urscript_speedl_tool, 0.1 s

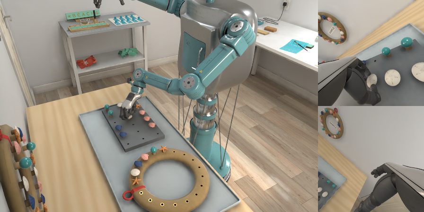R -225 285 1232, 0 100 0, -89 0 -45, 96, tips 15 -12 123, 21 106 124, 4 106 125. L -154 788 1027, -1 100 -1, 53 2 85, 17, tips 16 -24 106, 17 -69 108, 7 -43 74. Base. Camera 820, 0 57 82, 100 0 0

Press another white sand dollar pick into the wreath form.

speedl(in_tool([0.000, 0.000, 0.000, 0.00, 0.00, 0.00]), a=5) # right
rq_move(0) # right
set_thumb([0.000, 0.000, 0.000]) # right
set_index([0.000, 0.000, 0.000]) # right
set_middle([0.000, 0.000, 0.000]) # right
speedl(in_tool([0.000, 0.000, 0.000, 0.00, 0.00, 0.00]), a=5) # left
rq_move(212) # left
set_thumb([0.007, -0.017, 0.002]) # left
set_index([0.000, 0.000, 0.000]) # left
set_middle([0.000, 0.000, 0.000]) # left
set_base([0.000, 0.000, 0.00])
